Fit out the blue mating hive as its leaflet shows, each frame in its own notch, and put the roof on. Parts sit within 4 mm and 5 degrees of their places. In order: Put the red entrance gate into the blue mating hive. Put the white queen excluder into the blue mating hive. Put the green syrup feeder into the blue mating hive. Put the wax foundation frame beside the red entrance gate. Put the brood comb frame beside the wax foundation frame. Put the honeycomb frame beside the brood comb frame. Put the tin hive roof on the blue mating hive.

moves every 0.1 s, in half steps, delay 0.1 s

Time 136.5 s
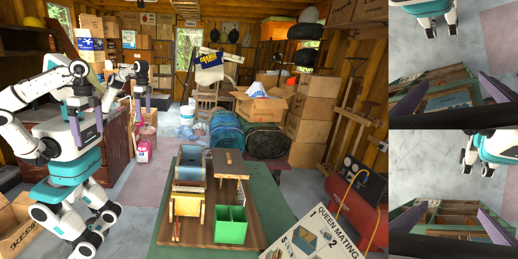C523 R401595436500600500515500599128e339563412 L434599522500600500514500599128e383560569

hold
R500496500 L500496500
R500488500e500488500 L500488500e500488500
R500476500e500474498 L500476500e500472502
R500464500e500462498 L500464500e500462502
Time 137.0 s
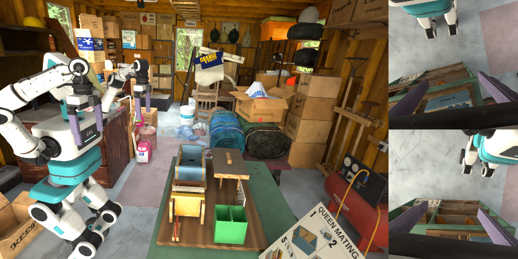C523 R401593436500600500515500599128e339562412 L434597522500600500515500599128e383559569

R500456500e500458502 L500454500e500460498
R500450500e502456506 L500450500e502460494
R500450500e502458504 L500452500e502462496
R500456500e500460502 L500458500e502460498
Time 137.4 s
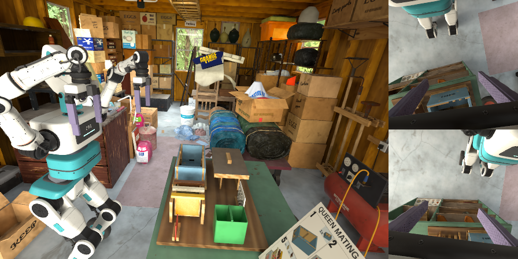C523 R401584436500600500515500599128e339553413 L434588522500600500514500599128e383550568

R500460500e500460500 L500460500e500460500
R500464500e500460498 L500462500e500460502
R500464500e500460498 L500462500e500460500
R500460500e500460500 L500460500e500460500
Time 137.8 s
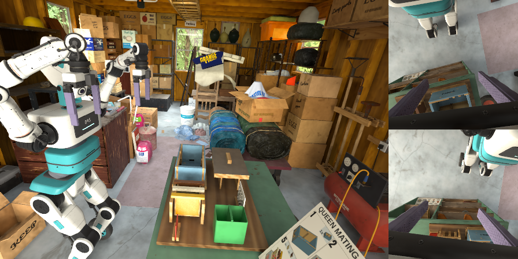C523 R401574436500600500515500599128e339544413 L434577522500600500514500599128e384541568

R500458500e500460500 L500460500e500460500
R500460500e500460500 L500462500e500460500
R500464500e498460498 L500462500e500460500
R500460500e500460500 L500460500e500460500
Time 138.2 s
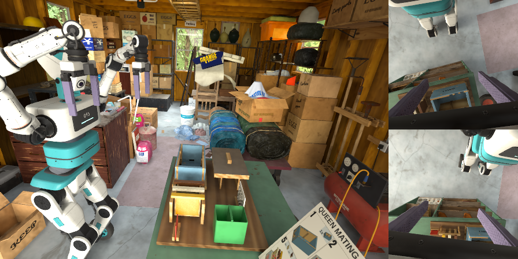C523 R401565436500600500515500599128e339535413 L434569522500600500514500599128e383532568

R500460500e500460500 L500462500e500460500
R500462500e500460500 L500460500e500460500
R500466500e498462498 L500464500e500460502
R500474500e497464492 L500474500e498460506
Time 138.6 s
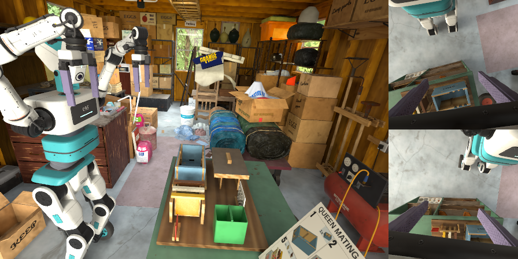C523 R401556436500600500515500599128e339526413 L434560522500600500514500599128e383523568

R500486500e498478494 L500486500e498474506
Le498492502
hold
hold
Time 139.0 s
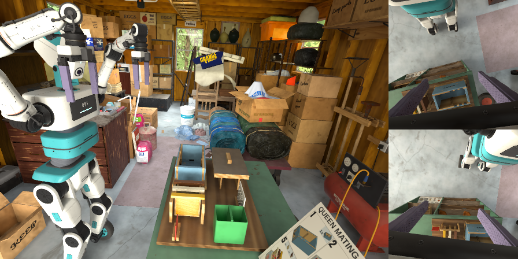C523 R401554436500600500515500599128e339521412 L434557522500600500514500599128e383518569

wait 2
B500500504
B500500516
B500500532
R502498504 L500500504 B500500547
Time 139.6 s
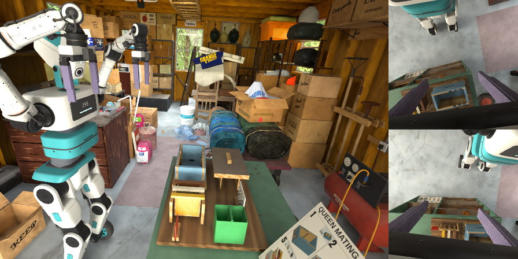C523 R402554437500600500513500599128e341521412 L434557524500600500512500599128e382518570

B500500557
B500500564
B500500566
B500500563
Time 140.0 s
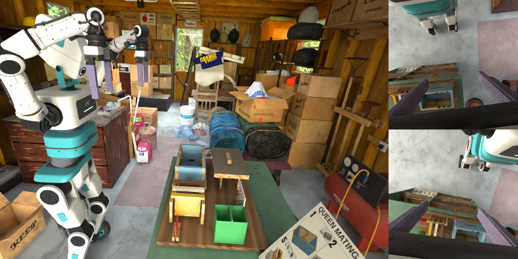C523 R415553452500600500496500600128e358521417 L431557542500600500496500600128e372518579

B500500555
B500500543
B500500529
B500500513
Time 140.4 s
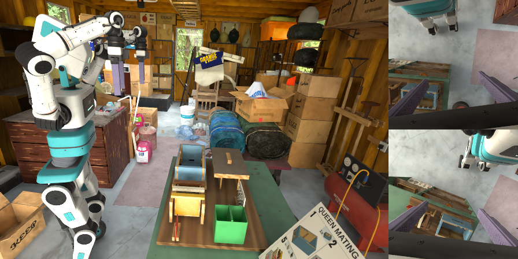C523 R424553468500600499479501598128e374521424 L425557560500600499479501598128e360518587

R500500496 L502500498 B506500502
B516500498
R504502500 B529500499
B540500501
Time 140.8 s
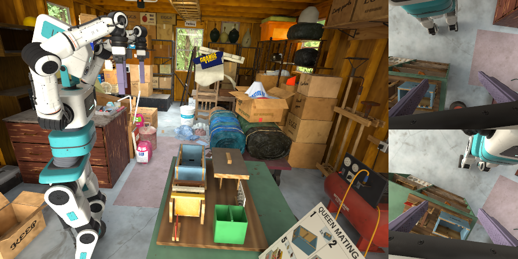C523 R426553470500600500477500597128e379521426 L425557562500600500476500597128e362518588

B550500501
L502500500 B557500501
B561500501
B562500501
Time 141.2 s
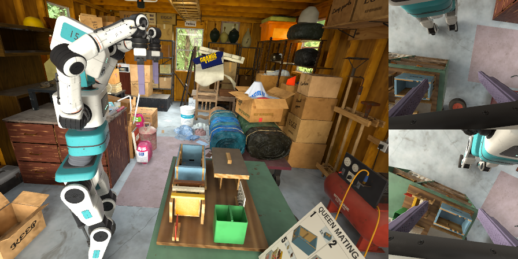C523 R448553476500600500477500597128e400521430 L447557568500600500476500597128e382518593

B562500501
B559500500
B553500500
B545500501
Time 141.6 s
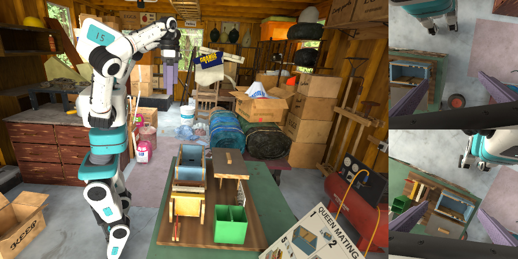C523 R475553483500600500477500597128e427521437 L474557575500600500476500597128e409518599

B536500501
B525500500
B512500500
hold
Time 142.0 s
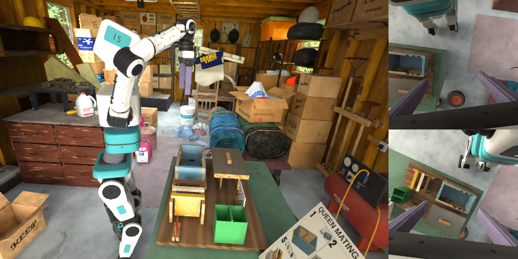C523 R492554487500600500476500597128e443521441 L490557579499600500476500597128e425518603

hold
hold
hold
hold
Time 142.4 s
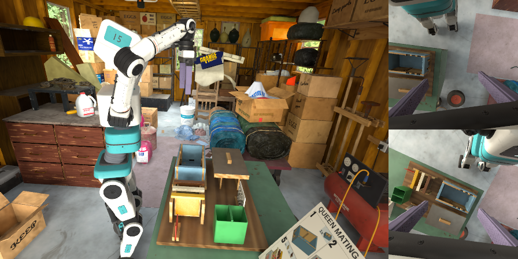C523 R491553487500600500476500597128e443521441 L490557579500600500476500597128e425518603

hold
hold
hold
R500502498 L500502502
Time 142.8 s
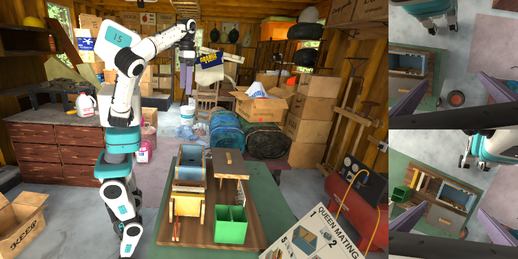C523 R492553487500600500476500597128e443521441 L490557579500600500476500597128e425518603

R501510490e507510485 L498512506e499502516
R500520480500502500500e512522471 L497526512e499506534
R501540462500504500500 L498546522e498512556
R504558444500506502495 L496564530e495518569
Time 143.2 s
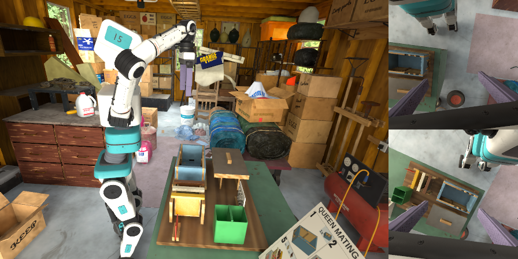C523 R492556484500600500477500597128e445523438 L490560580500600500476500597128e425519607

R503568432500506502500 L493574535e491518567
R502574426500506502483 L493576535e491520563
R502576424500506502500e475548440 L493576537e495524559
R502576424500506500470e460536451 L495578537e501534562
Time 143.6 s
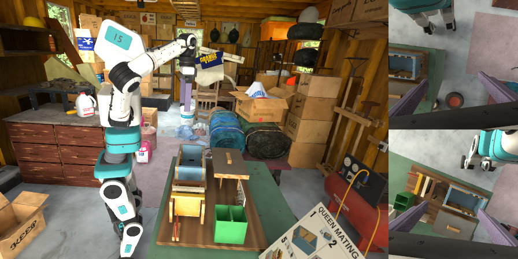C523 R492568472499600500481500598128e443534423 L489573587500600500476500597128e424523622

R500574426498506500500e457532459 L495578539
R502574426498506502488e459528465 L493578539
R504576421498506502500e461528469 L493578537
R502576422498508502488e465536469 L493576535e502544550
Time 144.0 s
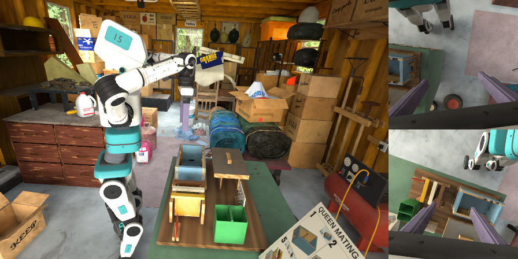C523 R493587453498600500486500599086e434542413 L488593596500600500476500597128e423529634

R502576424498508502500e470536472 L493574535
R504576425498506500500e470532476 L497568534
R502576422498506500500e474536478 L496552524
R502576420498508502500e478538480 L495532514
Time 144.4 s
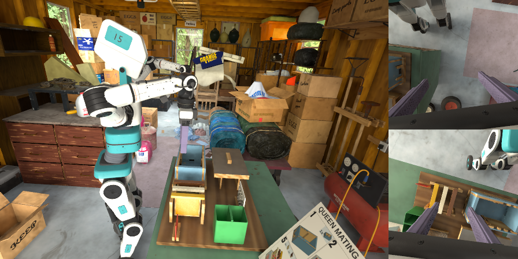C523 R493604436497600501491499600074e427550407 L487610604500600500476500597128e423537643

R502576422498508502500e481530485 L499514508
R502576422498506500500e483518491
R502576424498506500500
R502578424496508500500 L500500500
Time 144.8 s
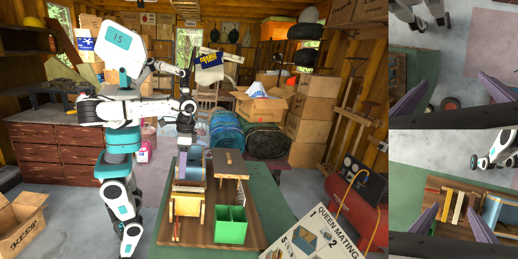C523 R493622419496600501496499600074e422557403 L486614606500600500476500597128e422539645

R502582426496508500500
R503582432498508500500
R501578442498506502500
R502574454
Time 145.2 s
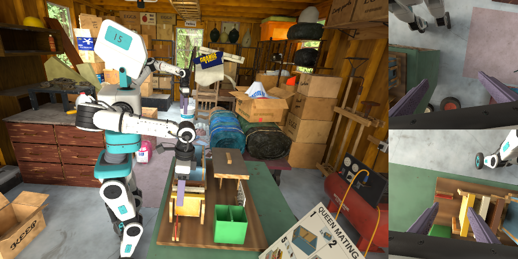C523 R494640403495600501502499600074e423561402 L486614606500600500476500597128e422539645

R502556472498502500500
R501536488
R500516494
hold
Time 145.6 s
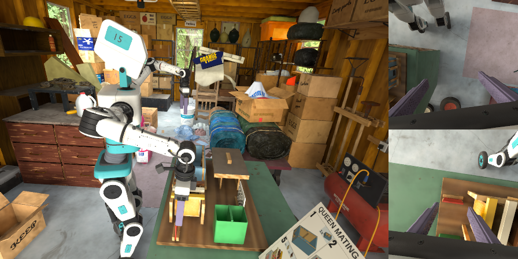C523 R494653396494600500504500600074e426565401 L486614606500600500476500597128e422539645

hold
hold
R500506502
R500516502
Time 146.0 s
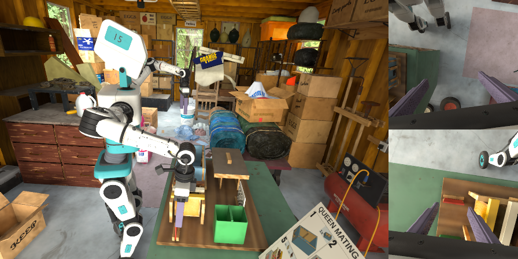C523 R494653396495600500504500600074e426565401 L486614606500600500476500597128e422539645

R500528500
R500534500
R500528500500500498500
R500518500
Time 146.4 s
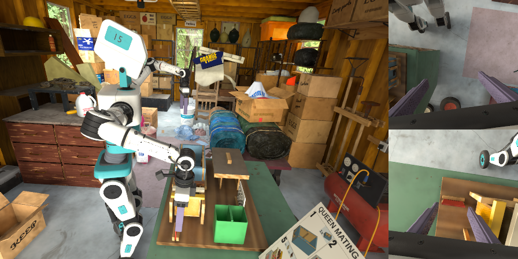C523 R494659396494600500504500600074e427566401 L486614606500600500476500597128e422539645

R500508500
hold
hold
R500500500500500500478
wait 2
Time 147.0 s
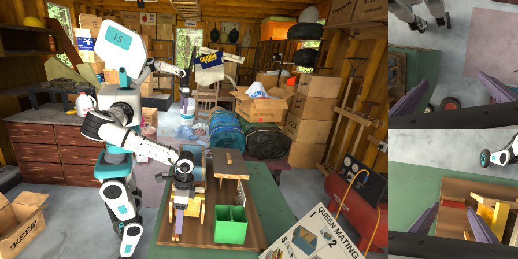C523 R494661396495600500504500600074e427567401 L486614606500600500476500597128e422539645

hold
hold
hold
R500498500500500500490
R500488500500500500490
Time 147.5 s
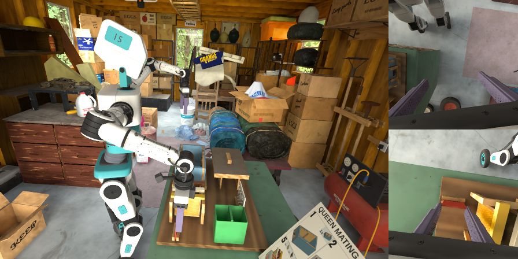C523 R494661396495600500504500600059e427567401 L486614606500600500476500597128e422539645

R500472500
R500446500
R500422500
R498406500
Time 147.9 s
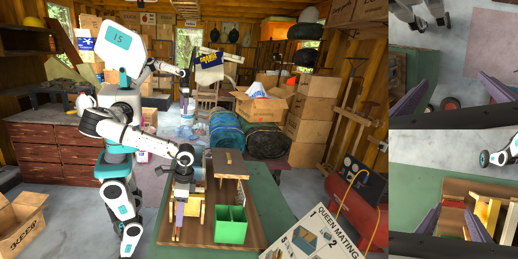C523 R494655396495600500504501600059e425565401 L486614606500600500476500597128e422539645

R500398500
R500402500
R500416500
R500440500
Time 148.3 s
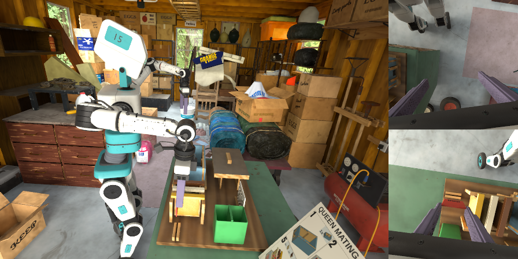C523 R494631396496600499504501600059e422560402 L486614606500600500476500597128e422539645

R500464500
R500484500
hold
hold
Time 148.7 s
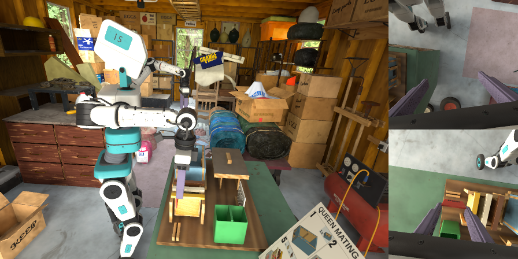C523 R494623396495600500504501600059e422559403 L486614606500600500476500597128e422539645

B500500501
B500500511
B500500528
R500500504 B500500544
R502500504 L498502502 B500500553
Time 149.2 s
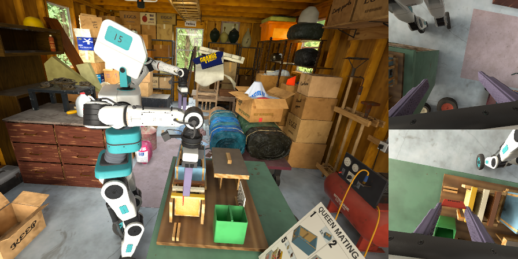C523 R501624402495600500498500600059e427559404 L482614611500600500470500595128e418539646

L498500502 B500500553
B500500545
B500500529
L500500498
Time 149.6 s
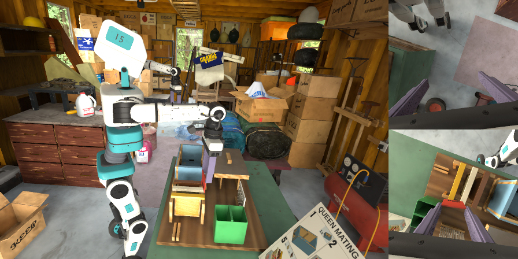C523 R518624419495600498484501599059e447559411 L470614623500600500457500591128e400539649

R498500496 L502500496
hold
hold
hold
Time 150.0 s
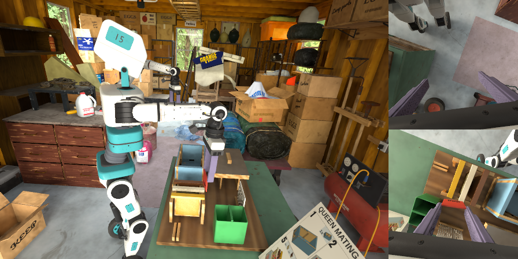C523 R520624421495600499483500598059e448559412 L468614624500600500456500590128e398539649

R497498514500496500500
R494498531500490498500
R492494555500480498500
R488492579500472498500
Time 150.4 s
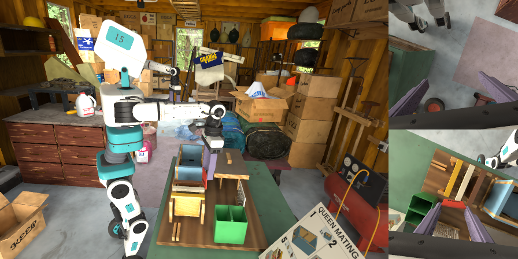C523 R519623426496600498477501597059e448559412 L468614624500600500456500590128e398539649

R485492595500466498500
R484490604500464496500
R482490608500462496500
R482490608500462498500e545520508
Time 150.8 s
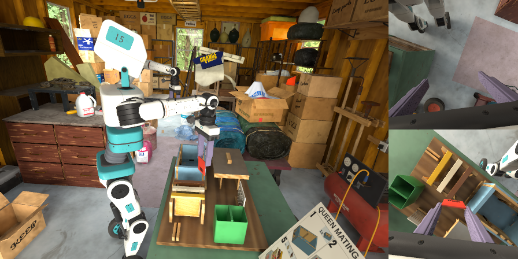C523 R516621447500600496453504588059e450560412 L468614624500600500456500590128e398539649

R486492603500464498500e549510516
R486492597500466498500e540478527
R486490599500466498500e533444541
R484488606500464498500e532426554
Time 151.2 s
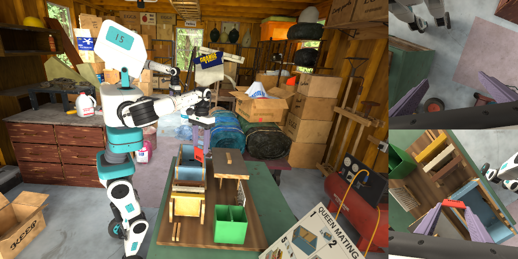C523 R513619469503600494430507572059e460560416 L468614624500600500456500590128e398539649

R485490610500462498500
R487490609500462498500
R485490610500462498500
R485488612498462498500
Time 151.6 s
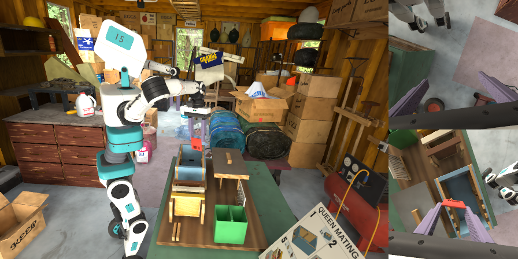C523 R509617493507599492413510549059e468542431 L468614624500600500456500590128e398539649

R485490610498462498500e535460588
R485492610498462500500e549486580
R487500609498462500500e560508579
R486514607498464498500e563522583
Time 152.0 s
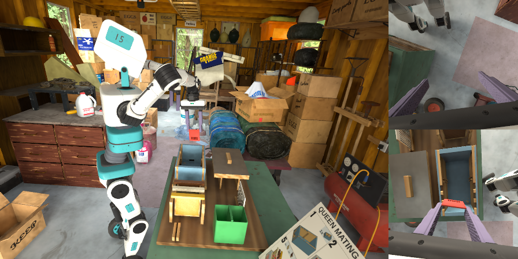C523 R506615517510599491403512521059e476533450 L468614624500600500456500590128e398539649

R489544589498472498500e564540575
R491572567498482498500e563556561
R497588538500490496500e548552544
R501590514500496496500e530538528
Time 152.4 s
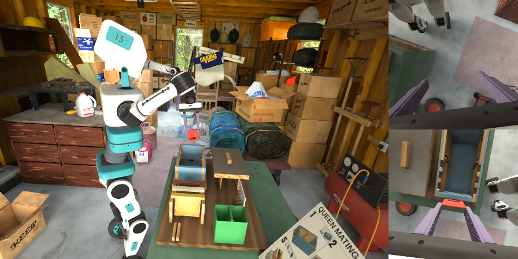C523 R503627534513599489401513502059e490541467 L468614624500600500456500590128e398539649

R502570502500500496500e521528516
R500546500e515524509
R500524500
hold
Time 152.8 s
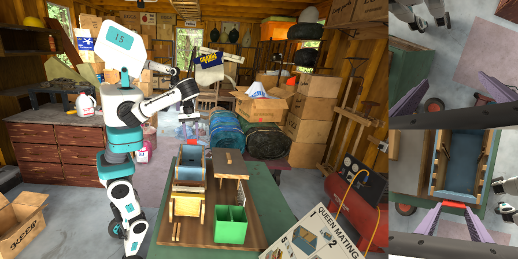C523 R503640535515598489401516502059e496548471 L468614624500600500456500590128e398539649

hold
hold
R500504496
R499508490
R499510492
